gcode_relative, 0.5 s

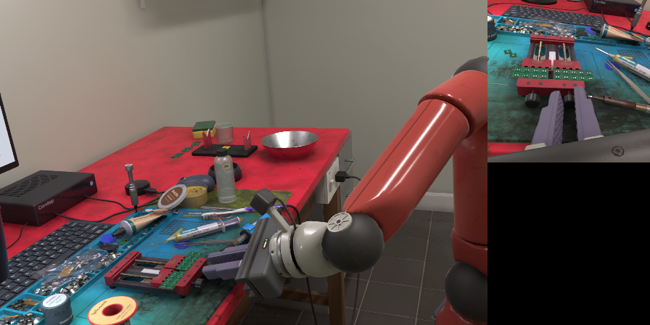R 431 298 25, 94 -7 -32, 4 -94 34, 14. Camera 101 863 402, 40 -86 -32, -91 -39 -10

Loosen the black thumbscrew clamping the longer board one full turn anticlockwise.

G91 G1 X0.1 Y4.1 Z-2.4 A-21.1 B-0.8 C0.5 S29.5
